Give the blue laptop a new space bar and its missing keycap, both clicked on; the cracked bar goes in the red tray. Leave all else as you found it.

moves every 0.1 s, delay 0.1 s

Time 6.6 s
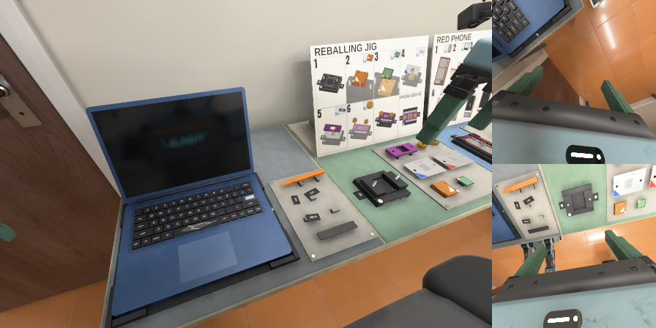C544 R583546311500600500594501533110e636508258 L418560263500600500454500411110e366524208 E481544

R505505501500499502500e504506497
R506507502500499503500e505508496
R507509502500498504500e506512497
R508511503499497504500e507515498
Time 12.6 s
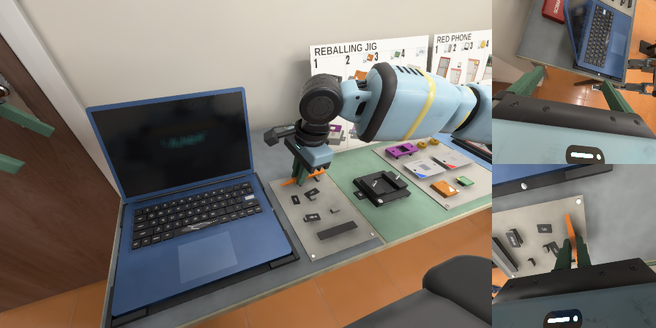C544 R534594329500600500463500593011e606537303 L410554316563576516539487409110e375529232 E481544

L496497521499490492500
L497498515499493495500
L499499508499496497500
L500500503500499499500
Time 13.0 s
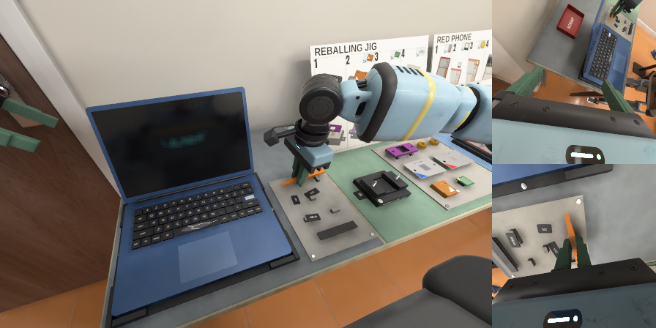C544 R534594329500600500463500593011e606537303 L409553322567571522547481414110e377531235 E481544

hold
hold
R500488500
R498477499500501500500
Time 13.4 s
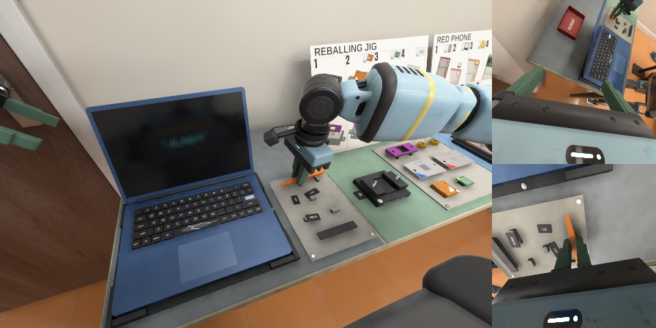C544 R534592329500600500463500593011e606537303 L409553323567571522547482414110e377531235 E481544

R491474493500508499500
R483478486499516499500
R474486479499524499500
R469496474499529499500e475490510 Le499500500
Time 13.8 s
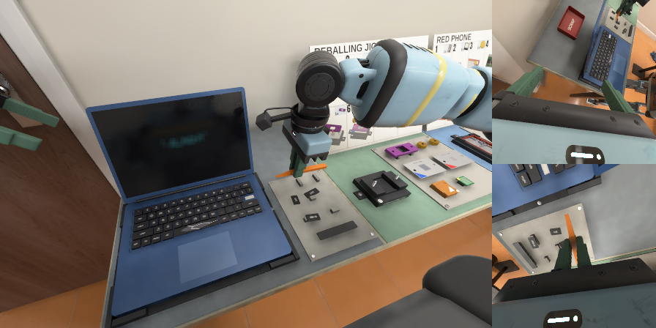C544 R527583324501600499485501599011e601533305 L409553323567571522547482414110e377531235 E481544

R467500472499531498500e472489510
R467500472499531498500
R466501472499531499500 L500500500
R466500472499532499500
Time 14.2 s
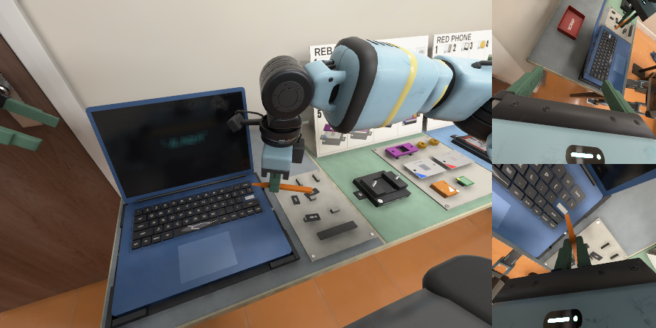C544 R512583312503600497531502595011e587529310 L409553323567571522547482414110e377531235 E481544

R467500472499532499500
R467500472500531499500e467490504
R466500472499531499500e464488502
R467500472499531499500
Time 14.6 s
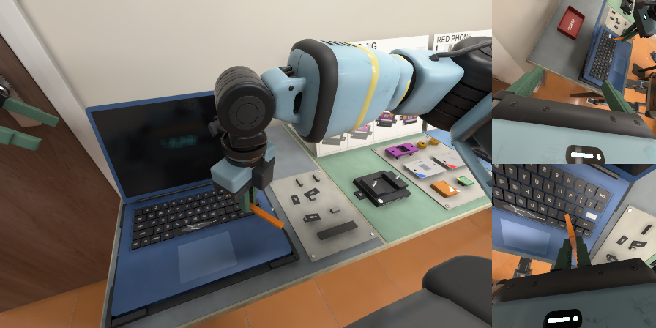C544 R498583299504600494571501570011e572525312 L409553323567571522547482414110e377531235 E481544

R468500474499530499500
R471501476499528499500
R478500481499521499500
R485500487500514500500
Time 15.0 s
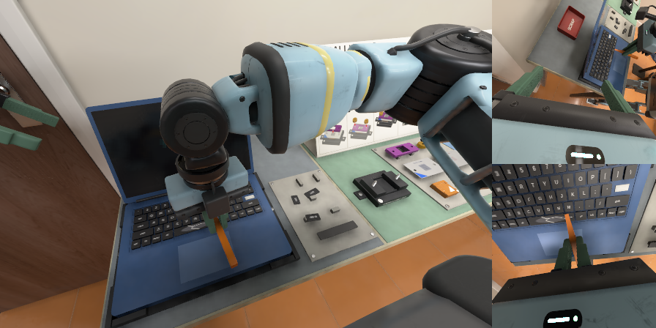C544 R486583289504600492593500537011e558523311 L409553323567571522547482414110e377531235 E481544

R492500494500508500500
hold
hold
hold
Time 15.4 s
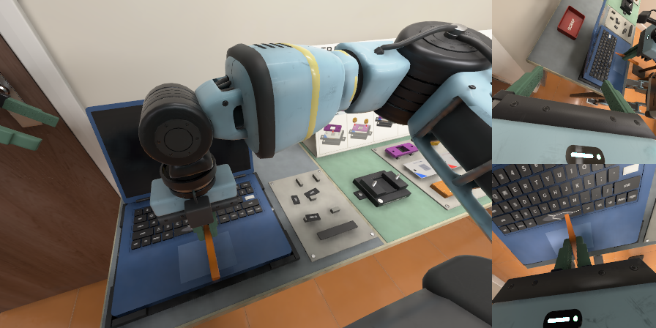C544 R483583287503600491595500531011e556523311 L409553323567571522547482414110e377531235 E481544

R498505493497499500500
R495510487494499498500
R493512485493499497500
R494511486493499498500
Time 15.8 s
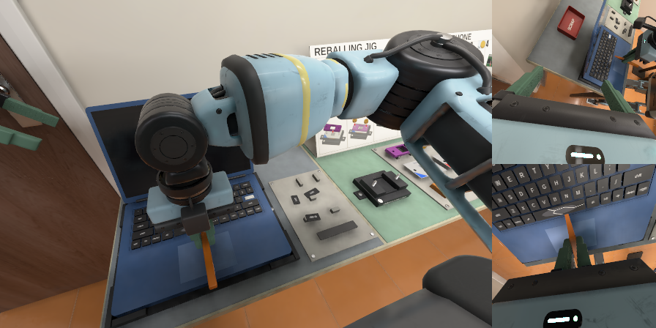C544 R482586283506599484595500532011e553526311 L409553323567571522547482414110e377531235 E481544

R496511491495500499500
R498510498e496503500
R499506503
R498501505
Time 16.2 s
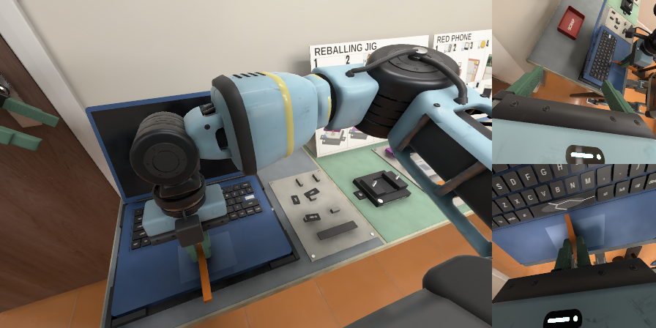C544 R480590281507598480595500532011e551528311 L409553323567571522547482414110e377531235 E481544

R498502507
R498501506
R499499503
R499497501
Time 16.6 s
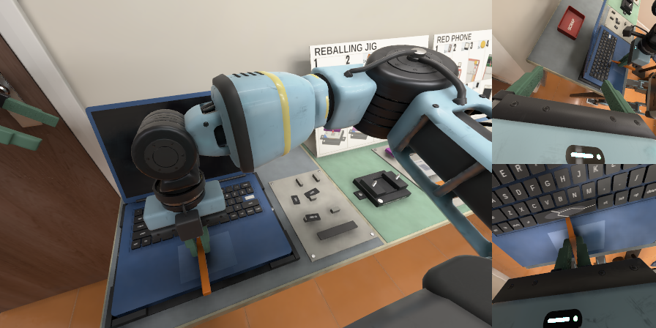C544 R480590283507598480595500532011e551529311 L409553323567571522547482414110e377531235 E481544

R500496501
R500496500
hold
R500499500
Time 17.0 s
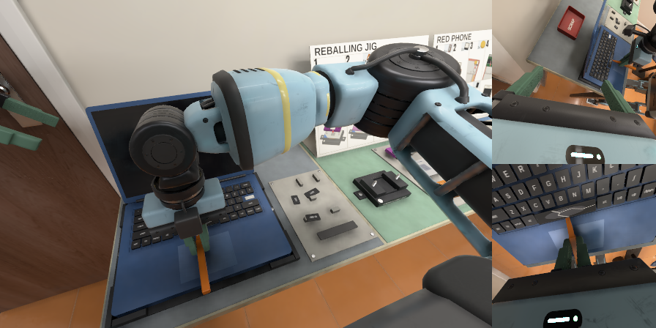C544 R480589283507598480595500532011e551528311 L409553323567571522547482414110e377531235 E481544

hold
hold
R500502500
R500505499
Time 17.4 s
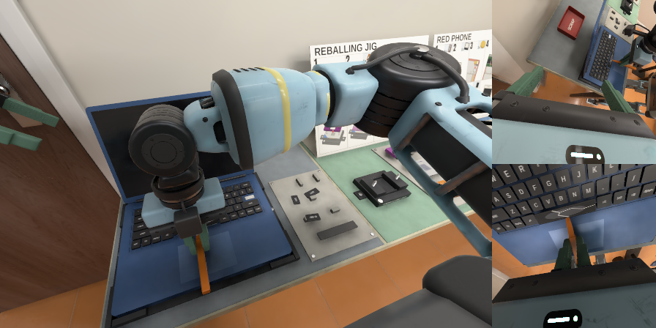C544 R480589283507598480595500532011e551528311 L409553323567571522547482414110e377531235 E481544

hold
hold
R501501496
R503500493
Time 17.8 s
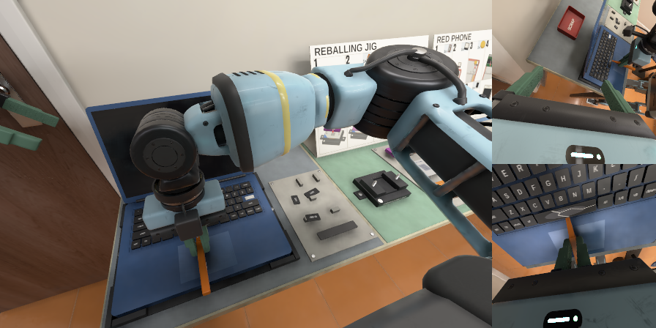C544 R480590282507598480595500532011e551529311 L409553323567571522547482414110e377531235 E481544

R503499491
R503497492
R502490493
R503482496500499500500
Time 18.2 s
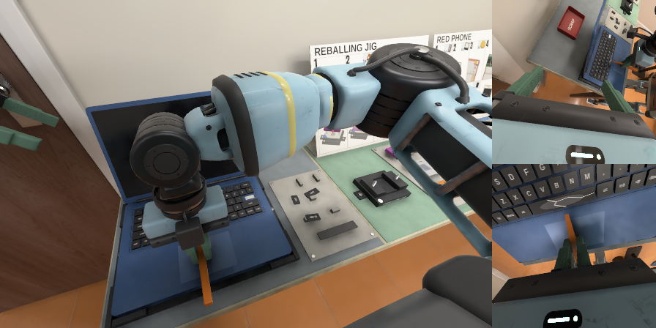C544 R481588279507598480595500532011e551527311 L409553323567571522547482414110e377531235 E481544

R511481505500492501500
R520485514501484502500
R528493523501477503500e530500503
R532500530502473503500e535504503
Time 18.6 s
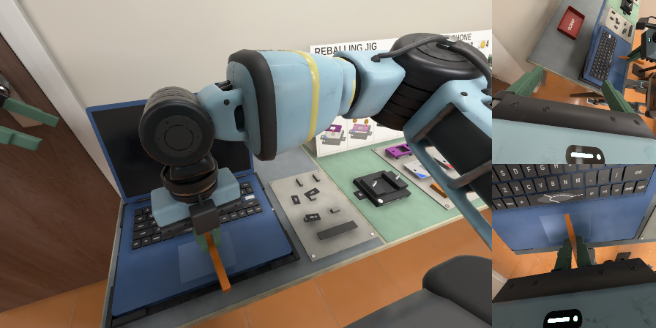C544 R489582284507598483586503552011e560525312 L409553323567571522547482414110e377531235 E481544

R534503533502472503500e537507502
R533503533502472503500e535507500
R533503532502471503500e535506498
R534503532502471503500
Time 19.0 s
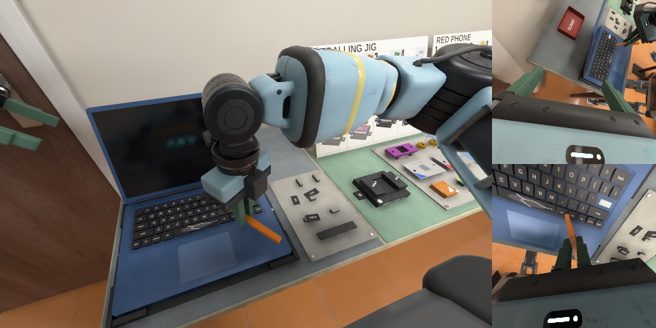C544 R503584299507599489556505583011e576529312 L409553323567571522547482414110e377531235 E481544

R533502532502471503500
R533502532502471503500
R533502533502472503500
R533503533502472503500
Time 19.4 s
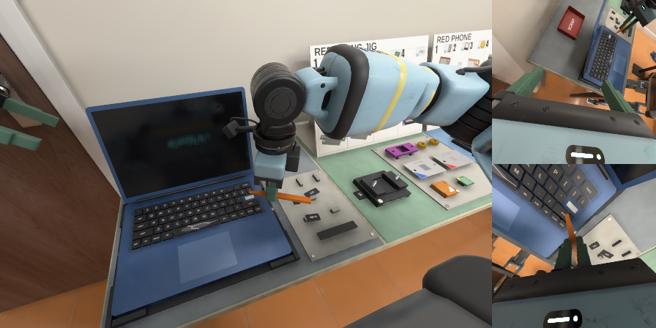C544 R518584313505600495516504599011e592533309 L409553323567571522547482414110e377531235 E481544

R533503532502471504500e532506488
R531503530502472504500e530502487
R526505525502477503500e521505490
R519508519502483502500e514506493
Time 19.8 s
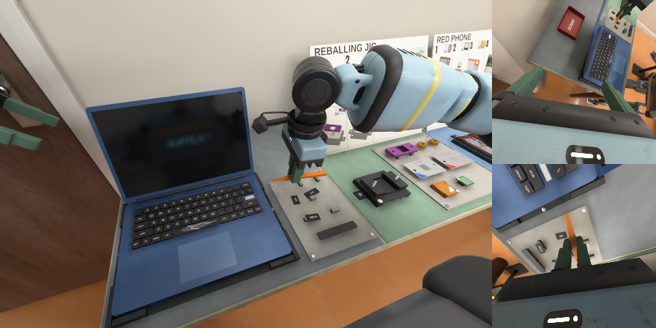C544 R530586325501600498480502598011e602535305 L409553323567571522547482414110e377531235 E481544

R511514511501490501500
R503517503
R500516500
R500511500
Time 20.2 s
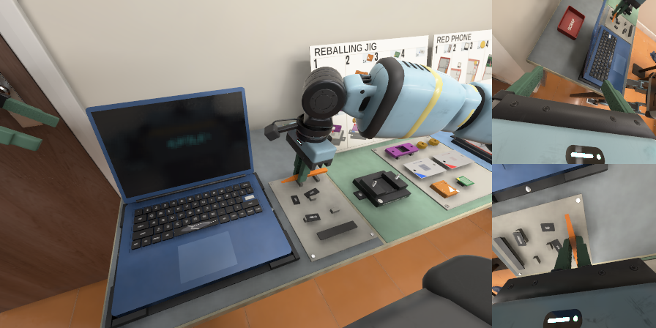C544 R534593329500600499468501595011e606538303 L409553323567571522547482414110e377531235 E481544

R500506500
R500502500501500500515
hold
hold
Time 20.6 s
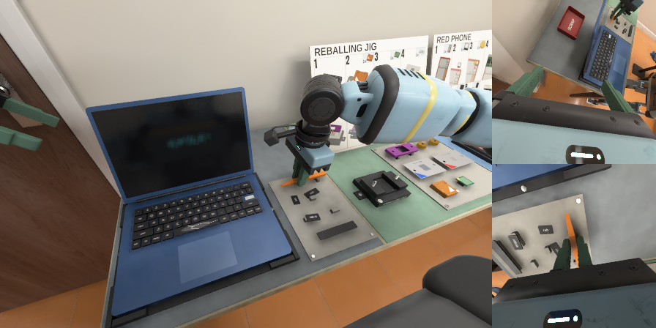C544 R534594329500600500468500595026e607539303 L409553323567571522547482414110e377531235 E481544

hold
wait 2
R500488500
R497477498499500501504
R483476490498500508500
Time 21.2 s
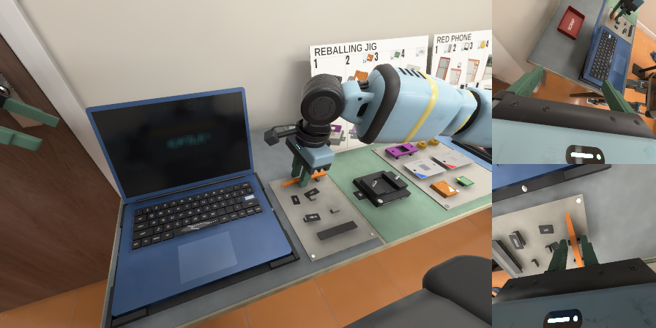C544 R534591329500600500468500595026e606537303 L409553323567571522547482414110e377531235 E481544

R466481481496499516500
R452490472495499522500e499506501
R443498466494499527500e499511501
R440502464494498529500e500517501
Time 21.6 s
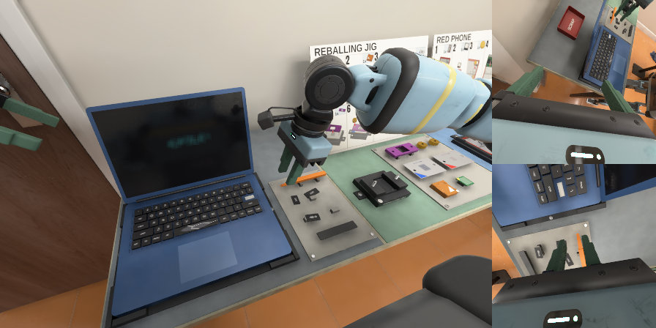C544 R517584319474596494467497594030e606540303 L409553323567571522547482414110e377531235 E481544

R440501464494498529500e495521503
R443500466494498528500e493524503
R448499469494498526500e492525503
R460499475495499521500e492521502
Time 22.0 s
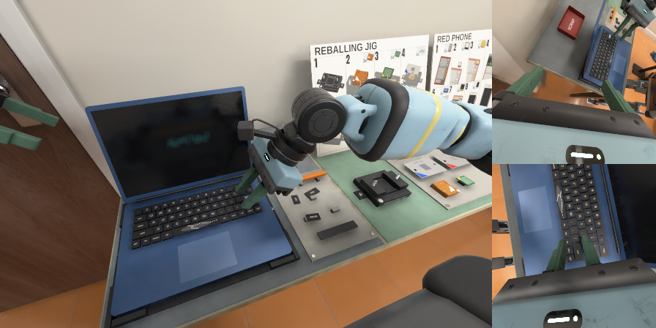C544 R492584304438577485467492594030e602549305 L409553323567571522547482414110e377531235 E481544

R473500483497500515500e494516501
R486499491499500508500
hold
hold
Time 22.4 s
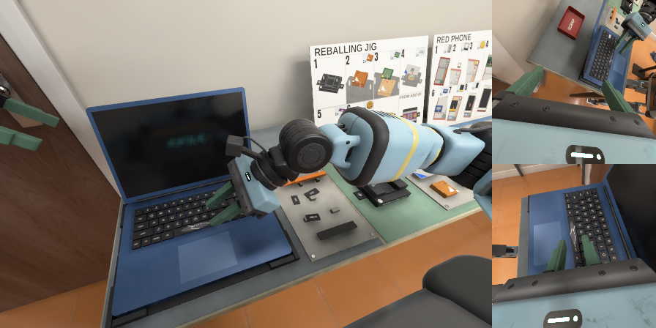C544 R483584298425564482468490594030e600553305 L409553323567571522547482414110e377531235 E481544

hold
R500507501500500500494
R499512501
R499513500
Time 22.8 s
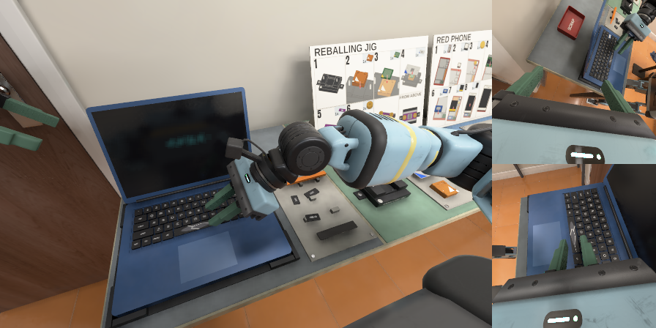C544 R482586298425564482469490594024e600555305 L409553323567571522547482414110e377531235 E481544

R499510500
R500509500
R500508500
hold
